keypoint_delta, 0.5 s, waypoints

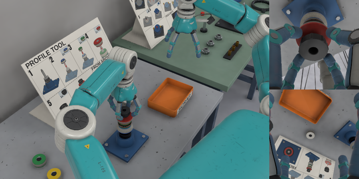R 170 654 994, 0 100 0, -71 0 -70, 126, tips 0 -73 123, 72 0 123, 0 72 123, -72 0 123. L -36 781 793, 0 100 0, 37 0 93, 49, tips 0 31 123, 31 0 123, 0 -31 123, -31 0 123. Base. Camera 950, 0 65 76, 100 0 0

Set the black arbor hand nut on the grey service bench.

R500500500500500500500500500 L499500500484500477519500523t500493499i490500500m500506500r508500500
